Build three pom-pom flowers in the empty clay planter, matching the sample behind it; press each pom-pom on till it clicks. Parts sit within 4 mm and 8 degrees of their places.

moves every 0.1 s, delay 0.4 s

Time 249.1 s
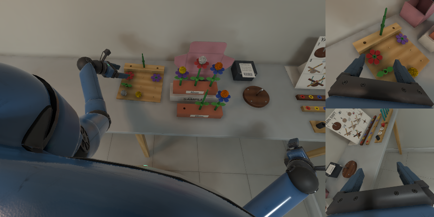C560 R643664291565557550540530413094e544653215 L440681414555570546564500424081e437639313

L501501500
hold
hold
hold
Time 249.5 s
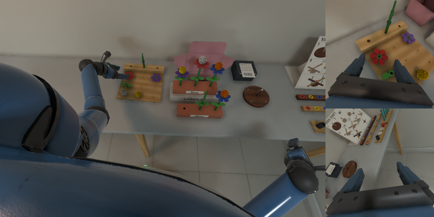C560 R643664291565557550540530413094e544653215 L438686417554569548566500425081e436637315

L506504505
L512509510
L516513514
L516516514500499500500
L511517510
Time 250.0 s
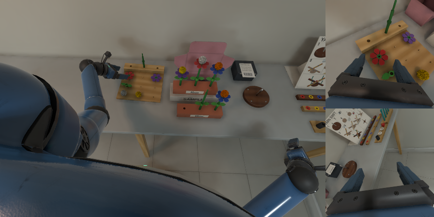C560 R643664291565557550540530413094e544653215 L439686418554569548566500425081e436637315

L504516504
L501511500
L500507500500500500496
L500504500
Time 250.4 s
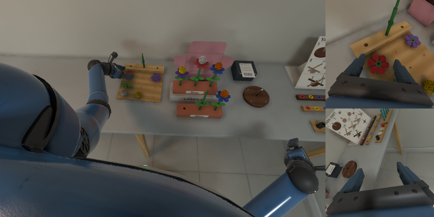C560 R643664291565557550540530413094e544653215 L446693423554569548566500425081e437634320

L500502500
hold
L500500500500500500496
hold
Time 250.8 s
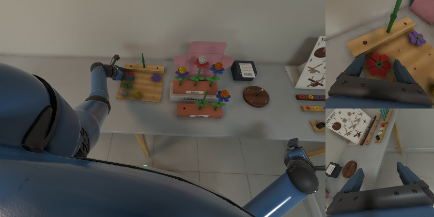C560 R643664291565557550540530413094e544653215 L446697424554569548566500425081e437631324

L500499500500500500496
hold
L500500499500500500496
hold
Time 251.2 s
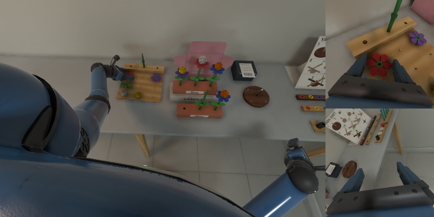C560 R643664291565557550540530413094e544653215 L446698424554569548566500425073e437631324

L500500500500500500496
hold
hold
L500489499
